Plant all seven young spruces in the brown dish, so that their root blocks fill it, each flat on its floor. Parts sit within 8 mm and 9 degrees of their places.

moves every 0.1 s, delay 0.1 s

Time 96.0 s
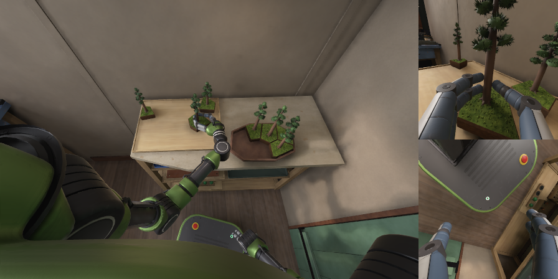C559 R546775243488598516443480579126t500425646i512574647m488574647e576650205 L485671385428507569569500572014t500515646i512484647m488483647e457655269

L499499499t500492495i500509497m500509497
Lt500486493i500514495m500514495
Lt500486493
Li500513495m500513495
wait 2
L499490499
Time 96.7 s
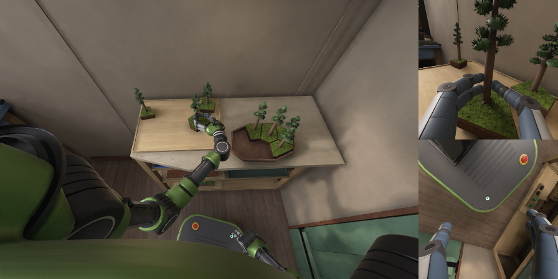C559 R546775243488598516443480579126t500425646i512574647m488574647e576650205 L485671385428507569569500573010t500512644i512486646m488485646e457655269

L499481499
L500469499
L500465498501501500500
L502470494501504500500t500501501i500501500m500500501
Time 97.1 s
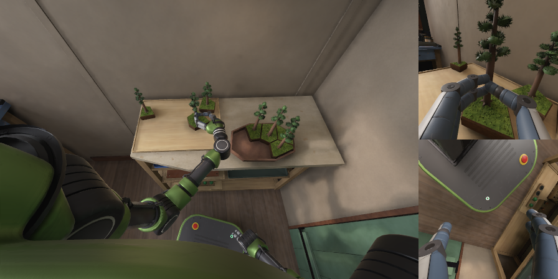C559 R546775243488598516443480579126t500425646i512574647m488574647e576650205 L485665385428507569569500573000t500503640i512495643m488495643e457655269

L504478488501508500500t500503502i500499501m500499501
L507488478501514500500t500507506i500496504m500496504
L510494470501518500500t500504505i500499503m500499503
L511498466501520500500t500502503m500501502
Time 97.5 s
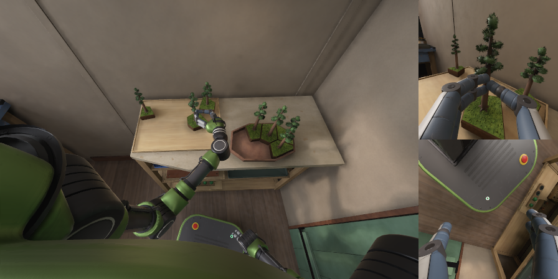C559 R546775243488598516443480579126t500425646i512574647m488574647e576650205 L487659380436507577577499564000t500508645i512492646m488491646e451656262

L508499474501515500500t500497501i500504501m500504501
Lt500495498i500504499m500504499
Lt500488495i500509496m500509496
Lt500483491i500513493m500514493
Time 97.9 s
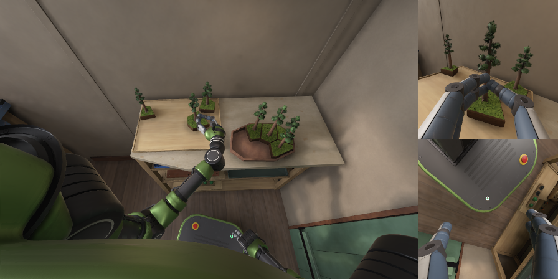C559 R546775244488598516443480579126t500425646i512574647m488574647e576650206 L490659375447506584584499553000t500504644i512496646m488495646e445656256

Lt500487493i500510495m500510495
Lt500495498i500505498m500504498
Lt500501501i500501500m500501500
Li500500501m500500501
Lm500501500
hold
Lm500501499
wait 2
